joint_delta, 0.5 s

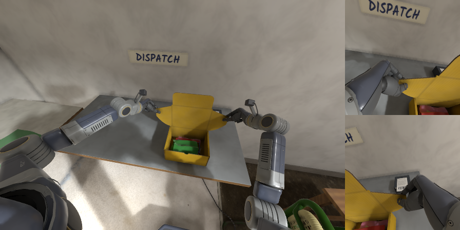R joints 15 37 -6 85 31 -73 30, 642 -182 223, 23 66 -71, 94 -34 0, 0, tips 15 37 125, 17 51 126, 7 44 65, -10 41 59, -21 41 53. L joints 56 75 -89 84 67 -34 69, 643 191 222, 24 -67 -71, -94 -34 0, 0, tips 15 -38 124, 17 -52 125, 7 -44 65, -10 -41 58, -22 -41 52. Torso joints 618. Base. Head 10 42. Camera 117 15 686, 73 13 -67, 17 -98 0

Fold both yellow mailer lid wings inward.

R493475502532476514533501t501508497i501493497m500500500r500501499l500500500 L511482505532419485581500t500493498i501507498m500499499r500499500l501500500 B500500500
